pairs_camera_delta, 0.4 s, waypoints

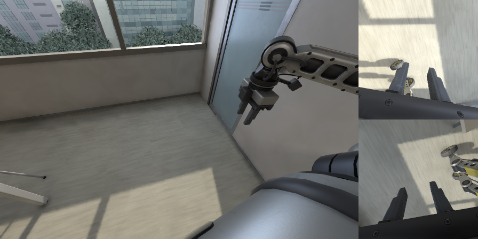R 235 -12 433, 0 71 71, 8 71 -70, 44. L -576 167 283, 0 71 71, 22 -69 69, 36. Base. Head -25 45. Camera 557, 0 -71 -71

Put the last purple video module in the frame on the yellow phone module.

R: position x=+0 y=+0 z=+1 | L: position x=+0 y=+0 z=+0 | base forward=+3 left=+0 turn_left=-0.6 | head pan=+0.1 tilt=+0.0
